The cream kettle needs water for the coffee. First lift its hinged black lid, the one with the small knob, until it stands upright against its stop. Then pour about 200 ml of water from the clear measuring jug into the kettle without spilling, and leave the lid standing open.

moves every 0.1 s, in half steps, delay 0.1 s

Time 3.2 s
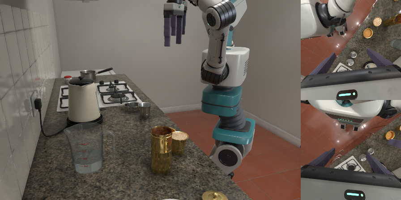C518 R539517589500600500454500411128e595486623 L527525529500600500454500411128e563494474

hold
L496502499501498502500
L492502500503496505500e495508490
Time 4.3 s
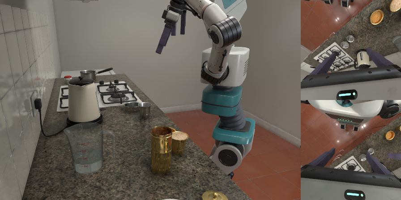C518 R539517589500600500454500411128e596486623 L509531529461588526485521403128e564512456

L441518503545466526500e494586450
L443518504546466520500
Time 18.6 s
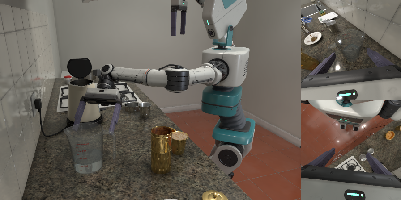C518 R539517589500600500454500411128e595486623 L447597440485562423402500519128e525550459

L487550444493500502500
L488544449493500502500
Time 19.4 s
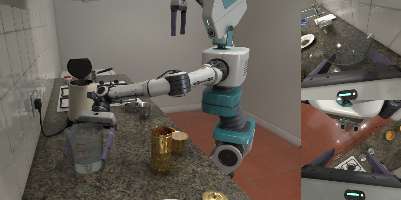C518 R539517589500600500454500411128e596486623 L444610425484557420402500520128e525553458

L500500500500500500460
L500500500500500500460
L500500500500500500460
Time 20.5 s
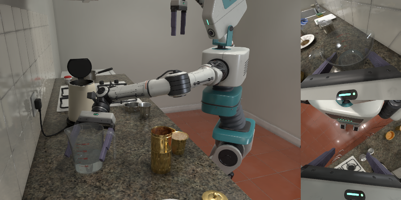C518 R539517589500600500454500411128e595486623 L444610425484557420402500520115e525553458

L499492504
L497484510500502500500
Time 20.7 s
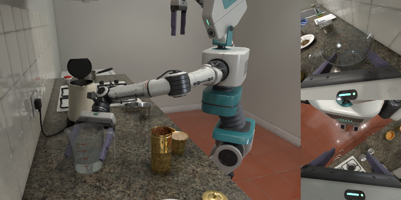C518 R539517589500600500454500411128e595486623 L444610425484557420402500520115e525553458

L492472519500508500500
L491462529500512500500
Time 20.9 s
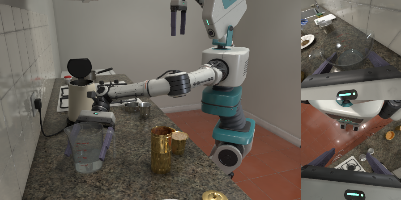C518 R539517589500600500454500411128e595486623 L443608426483558420402500521115e526553458

L488452540500518500500
L483446549498522499500
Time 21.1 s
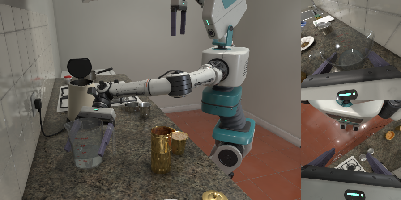C518 R539517589500600500454500411128e595486623 L442604430478558421404500527115e527553457

L483442558499526498500
L481440565497530495500
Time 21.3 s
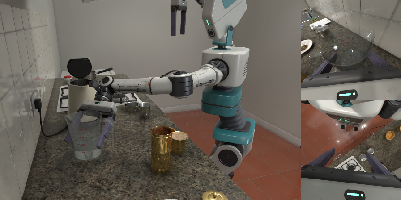C518 R539517589500600500454500411128e595486623 L440598435471557423407501536115e528553456

L480444567497532491500
L480448567495532488500
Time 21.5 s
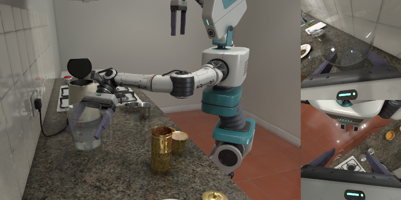C518 R539517589500600500454500411128e595486623 L438591442464558427412503546115e528553456

L483454566494532484500
L485456564491530481500
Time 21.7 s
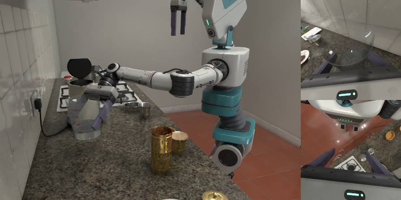C518 R539517589500600500454500411128e595486623 L436586450458558430418509557115e527551457

L486458562489528480500
L484460562487526480500
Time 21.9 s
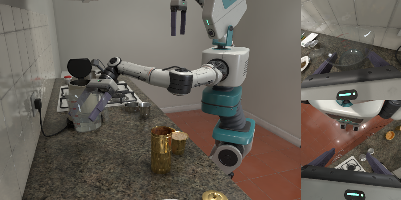C518 R539517589500600500454500411128e595486623 L434582456455559433426517565115e525549459

L484464560485526479500
L485464558485528479500
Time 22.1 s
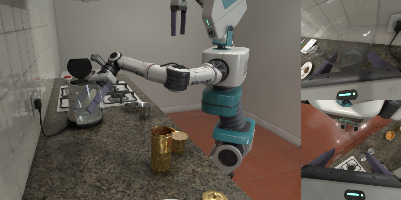C518 R539517589500600500454500411128e595486623 L433578463453560435435527571115e522546462

L485464556485528481500
L486466554482526482500
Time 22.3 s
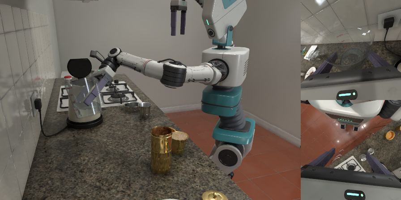C518 R539517589500600500454500411128e595486623 L431574469451560437445536576115e520544464

L486468554482526482500
L485468550482528484500
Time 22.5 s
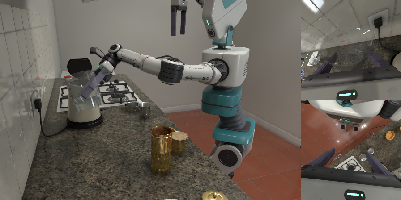C518 R539517589500600500454500411128e595486623 L429571475449559437456544578115e517541467

L486470546479528486500e487474523
L485474544479526486500
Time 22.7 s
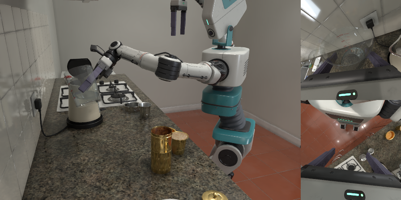C518 R539517589500600500454500411128e595486623 L427568481446558439467552579115e516538470

L484474539479526486500
L486476533479528487500
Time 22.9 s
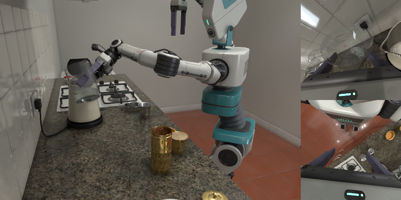C518 R539517589500600500454500411128e595486623 L426565485443556440478560577115e515536472

L488478528478526489500
L489482522481522492500
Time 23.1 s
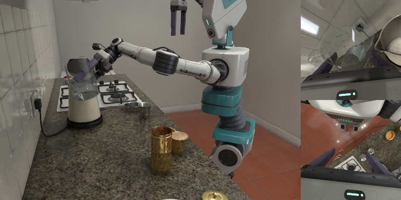C518 R539517589500600500454500411128e595486623 L424563488440554441489567573115e514535473

L490486518485518494500
L494488513487514494500
